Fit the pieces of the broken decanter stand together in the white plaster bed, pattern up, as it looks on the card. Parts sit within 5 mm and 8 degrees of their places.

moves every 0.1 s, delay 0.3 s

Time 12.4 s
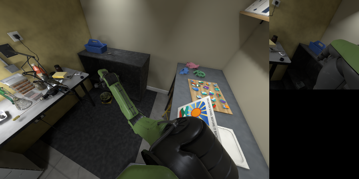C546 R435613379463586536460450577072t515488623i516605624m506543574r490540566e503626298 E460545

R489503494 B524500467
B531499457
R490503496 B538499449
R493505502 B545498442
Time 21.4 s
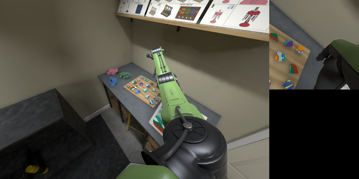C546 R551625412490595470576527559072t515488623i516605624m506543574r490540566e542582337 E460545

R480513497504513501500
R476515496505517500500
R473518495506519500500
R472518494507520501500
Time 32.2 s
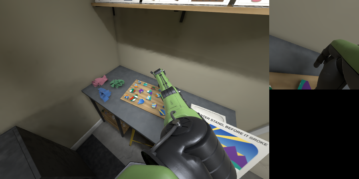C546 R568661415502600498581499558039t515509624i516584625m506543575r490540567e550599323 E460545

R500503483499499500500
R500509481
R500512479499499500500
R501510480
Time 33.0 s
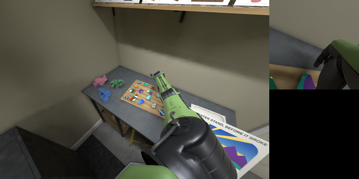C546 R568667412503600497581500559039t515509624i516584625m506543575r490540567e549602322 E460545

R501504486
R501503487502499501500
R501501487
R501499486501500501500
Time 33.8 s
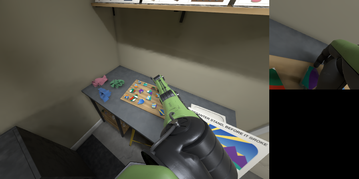C546 R568674411501600499580500559039t515509624i516584625m506543575r490540567e548603321 E460545

Rt500505500i500496500
Rt500512500i500488500
Rt500504500i500496500m500500499r500500499
Rt500501500i500498500m500500499
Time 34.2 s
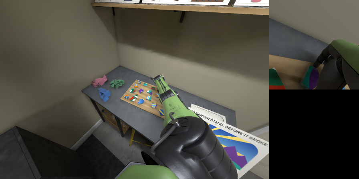C546 R568674411501600499581500559039t515509624i516584625m506543575r490540567e548603321 E460545

Rt500501500i500497500
Rt500506499i500492499m500500498r500500498
Rt501511498i501488498m500500497r500500497
Rm500500497
R500493487t501512499i501488499m500500497r500500497
R500490487m500500497r500500497
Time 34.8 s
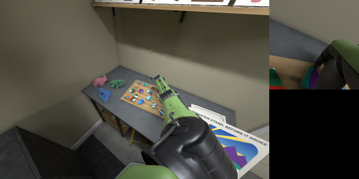C546 R568674411501600499581500559030t515515625i515577625m506543573r490540565e548603321 E460545

R500487487499500499500t500512499m500500497
R501481487499500498500m500500497r500501497
R501478487499500498500
R501482487m500500497r500501497
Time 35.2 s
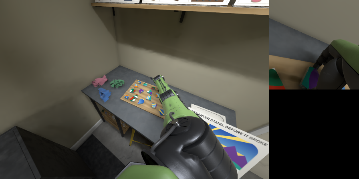C546 R568674411501600499581500559028t515516624i515576626m506543569r490540561e548603321 E460545

R501490487499500500500
hold
Rm500501498r500501499
hold
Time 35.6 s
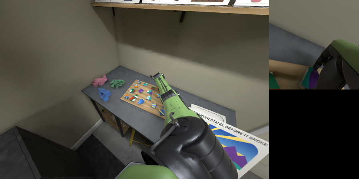C546 R568668411503600497581499559028t515516624i515576626m506544566r490541558e550603321 E460545

R502493486
R501492486
R501491487501500500500
R501490489
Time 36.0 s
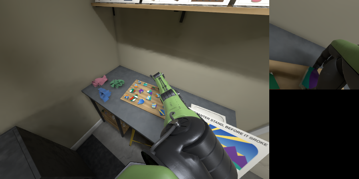C546 R568668411503600496581500559029t515516624i515576626m506544563r490542557e549602321 E460545

R501482496504498500500
R499471504508496499500
R498459513512492498500
R498450518515490498500
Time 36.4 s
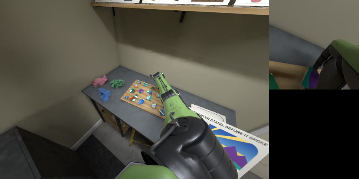C546 R568667411504600496581499559029t515516624i515576626m506545563r490543556e550602321 E460545

R498442521518488497500
R499438521520487496500
R500435519520485494500
R501436516520484492500
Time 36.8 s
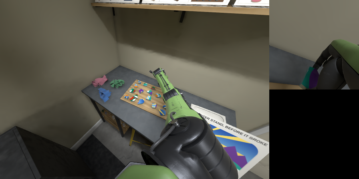C546 R566653421505599512575488565029t515516624i515576626m506545563r490543556e553601321 E460545

R503440511520482490500
R504446506519481488500
R506457501517479486500
R508469497514478485500
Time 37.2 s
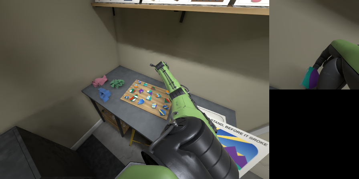C546 R564628434507592540558464573029t515516624i515576626m506545563r490543556e562597319 E460545

R511486492510478484500
R514501487506478483500
R517519480502478483500
R520532471498477484500
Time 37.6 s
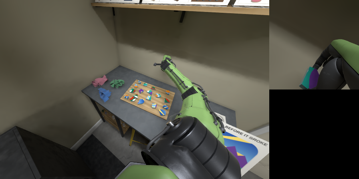C546 R565610438508578563527438574029t515516624i515576626m506545563r490543556e577590315 E460545

R525541460493478485500
R529542451490479486500
R531540445487480488500
R531536441486482490500
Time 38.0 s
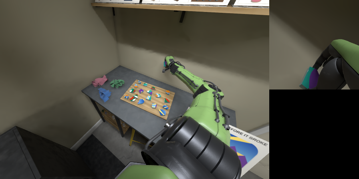C546 R572615437505574567487434574029t515516624i515576626m506545563r490543556e586583311 E460545

R531532438485484492500
R530528435484486493500
R528525433483487494500
R526521431483488495500
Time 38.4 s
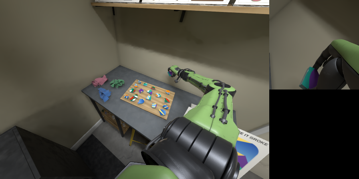C546 R585633423502583556455451575029t515516624i515576626m506545563r490543556e591577307 E460545

R523518429482489497500
R520516427482490498500
R516514426482491499500
R513512425482491501500
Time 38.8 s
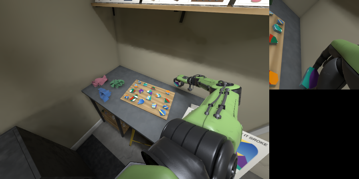C546 R600648403501593537437472573029t515516624i515576626m506545563r490543556e594575304 E460545

R507509429484493502500
R502507436486494503500
R496504446489496504500
R493500457492497503500
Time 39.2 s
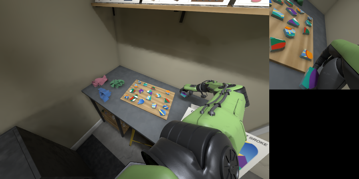C546 R611657378499599513427490568029t515516624i515576626m506545563r490543556e597574301 E460545

R491496471
R491493482498499500500
hold
hold
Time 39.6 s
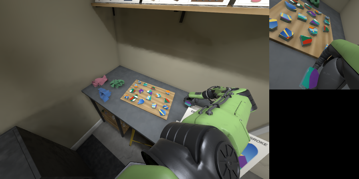C546 R614662360494600497423497564029t515516624i515576626m506545563r490543556e600575297 E460545

B500500501
B500500510
B500500527
R489491490 B500500546
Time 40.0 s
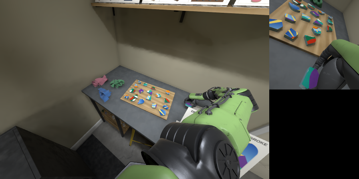C546 R615663358494600495422499563029t515516624i515576626m506545563r490543556e600575297 E460545

R488491491 B500500559
R488491491 B500500565
B500500562
B500500552
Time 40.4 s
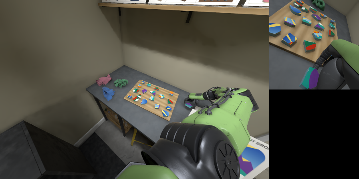C546 R614663358494600495422498563029t515516624i515576626m506545563r490543556e600575297 E460545

B500500535
R493492488 B499500518
R495495494 B495500504
R498500500 B487500498
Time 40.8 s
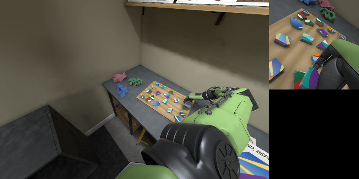C546 R614663359494600495422499563029t515516624i515576626m506545563r490543556e600575297 E460545

R501503501 B476500498
B465500499
B455500499
B447500499
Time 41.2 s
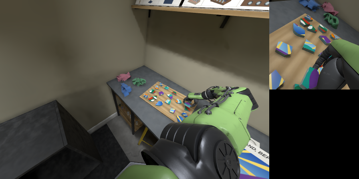C546 R614661361495600495422499563029t515516624i515576626m506545563r490543556e602575302 E460545

B441500499
B436500499
B431500500
B428500500
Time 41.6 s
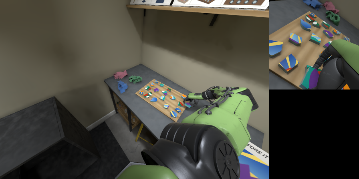C546 R614661361494600495422499563029t515516624i515576626m506545563r490543556e601575303 E460545

B427500500
B428500499
B430501499
B433501499
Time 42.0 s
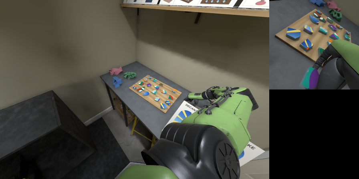C546 R613661361494600495422499563029t515516624i515576626m506545563r490543556e601575302 E460545

B439500501
B446500502
B454500501
B462500499
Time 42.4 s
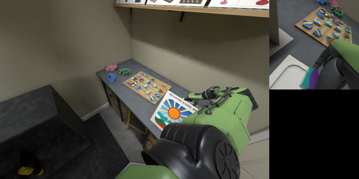C546 R614661361494600495422498563029t515516624i515576626m506545563r490543556e601575302 E460545

B472500500
B483500500
hold
hold
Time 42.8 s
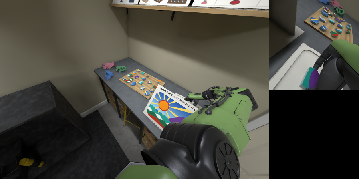C546 R613661361494600495422498563029t515516624i515576626m506545563r490543556e600575303 E460545

hold
hold
hold
hold
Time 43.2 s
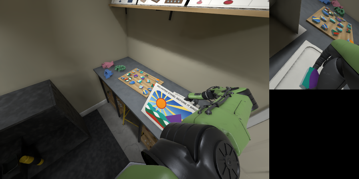C546 R613661361494600495422498563029t515516624i515576626m506545563r490543556e600575302 E460545

hold
hold
hold
R498504498e500505500
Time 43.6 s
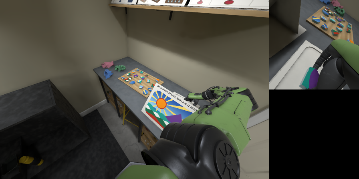C546 R613661361494600495422498563029t515516624i515576626m506545563r490543556e600575302 E460545

R498512498e500513500
R498517498e500518500
R498515499e500516501
hold
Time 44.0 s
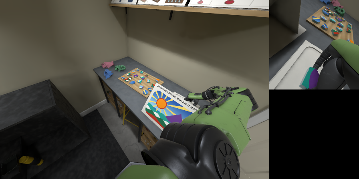C546 R613661361494600495422498563029t515516624i515576626m506545563r490543556e601575302 E460545

hold
R498498498
hold
hold
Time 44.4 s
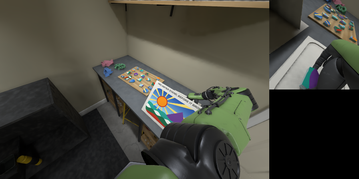C546 R613661360494600495422498563029t515516624i515576626m506545563r490543556e600575302 E460545

R501503502502502498500
R504507505504505496500
R502510504504504496500
R499509501503502497500
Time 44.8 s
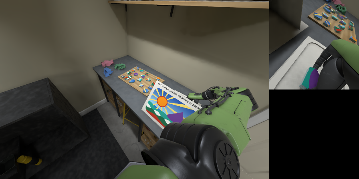C546 R614661361494600495422499563029t515516624i515576626m506545563r490543556e601575302 E460545

R498507499502500498500
R499505498501500498500
R498504498501500499500
R498504498501500499500
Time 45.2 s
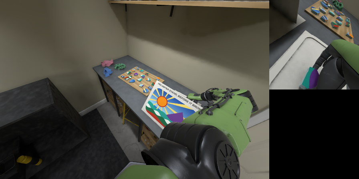C546 R615665363499600500425499567029t515516624i515576626m506545563r490543556e601576301 E460545

R498503498501500499500
R498502499501500499500
R498501499
Rt502512499i501489498r500501499
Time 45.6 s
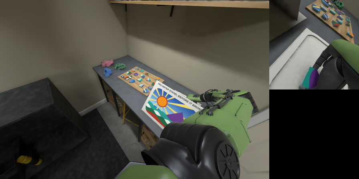C546 R615667363500600502426499567029t515516624i515576626m506545563r490543556e601577300 E460545

hold
hold
Rt500506499i500494499
Rt499500500i500500501r500499501
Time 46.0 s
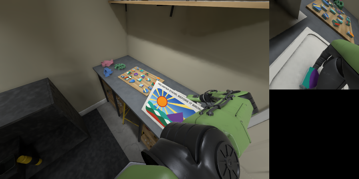C546 R615668363501600503426499567029t515516625i515576626m506545563r490543556e601577300 E460545

Rt500498500i500502500
Rt500497500i500503500
Rt500496500i500504500
Ri500504500m500499503r500499502
Rt500499500m500500506r500499505
Rm500498507r500498506
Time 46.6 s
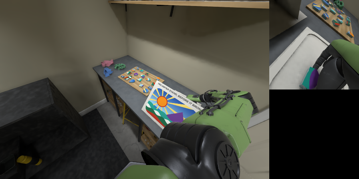C546 R615668363501600503426499567032t515514625i515578626m506545563r490543556e601577300 E460545

R499497498m500500506r500499506
R499494499499500501500m500500505r500499505
R499490499498500502500
R498486499497499503500m500500502
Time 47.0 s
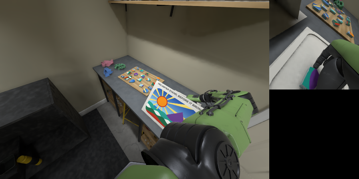C546 R615668363501600503426499567036t515512625i515582626m506544568r490541561e601577300 E460545

R498487498497499503500m500500501
R498492498m500500501
hold
hold
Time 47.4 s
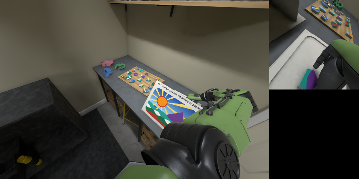C546 R615664363498600500425499566036t515512625i515582626m506544573r490540566e601576301 E460545

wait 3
R498494499e500495501
R498486499e500487501
R498479498e500480501
R497479497e500479500
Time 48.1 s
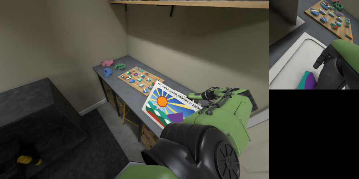C546 R615663363497600499425499566036t515512625i515582626m506544574r490540566e601576302 E460545

R497484497e500484500
R498492498
hold
hold
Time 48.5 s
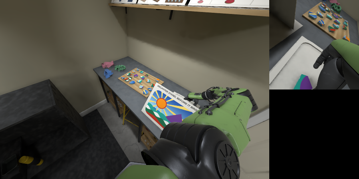C546 R615662363497600499425499566036t515512625i515582626m506544574r490540566e601576302 E460545

hold
hold
hold
B505500500
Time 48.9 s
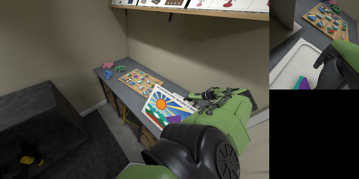C546 R615663363497600499425499566036t515512625i515582626m506544574r490540566e601576302 E460545

B514500500
B524500499
B533500498
B542500497
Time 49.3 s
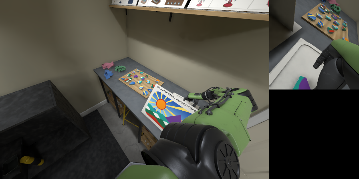C546 R615662363497600499425498566036t515512625i515582626m506544574r490540566e600576302 E460545

B550500498
B556500498
B562500499
B567500499
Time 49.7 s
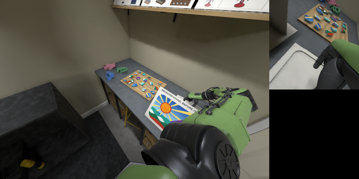C546 R615663363497600499425498566036t515512625i515582626m506544574r490540566e600576302 E460545

B571500500
B573500500
B574500500
B573500500
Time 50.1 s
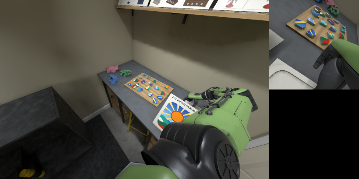C546 R615662363497600499425498566036t515512625i515582626m506544574r490540566e600576302 E460545

B571500500
B569500500
B565500500
B559500500
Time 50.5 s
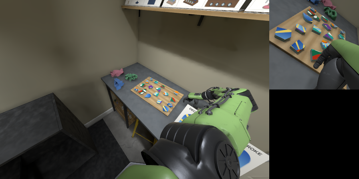C546 R615662363497600499425499566036t515512625i515582626m506544574r490540566e601576302 E460545

B552500500
B545500500
B537500500
B528500500
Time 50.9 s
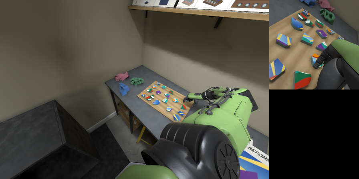C546 R616662363497600498425499566036t515512625i515582626m506544574r490540566e601576301 E460545

B518500500
B509500500
hold
hold
